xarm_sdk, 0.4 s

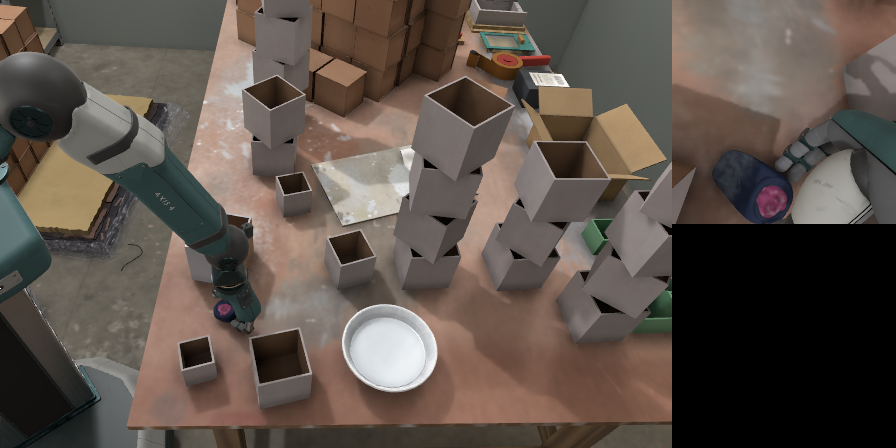R 254 433 817, -58 -15 -80, 77 20 -60, 53, tips 15 13 124, 21 81 125, 4 82 125. Base. Camera 775 180 1709, -46 48 -74, 65 75 8
arm.set_servo_cartesian([254.4, 433.4, 817.1, -142.9, 0.1, 104.7])
arm.set_gripper_position(472)
arm.move_thumb(15.3, 13.0, 124.5)
arm.move_index(20.8, 81.0, 125.4)
arm.move_middle(4.0, 81.7, 125.0)
base.move(0.0, 0.0, 0.0)

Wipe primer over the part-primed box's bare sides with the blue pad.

arm.set_servo_cartesian([254.9, 433.6, 813.8, -142.9, 0.1, 104.7])
arm.set_gripper_position(384)
arm.move_thumb(15.4, 19.2, 124.5)
arm.move_index(20.8, 75.2, 125.5)
arm.move_middle(4.0, 77.0, 125.1)
base.move(0.2, 0.0, 0.0)
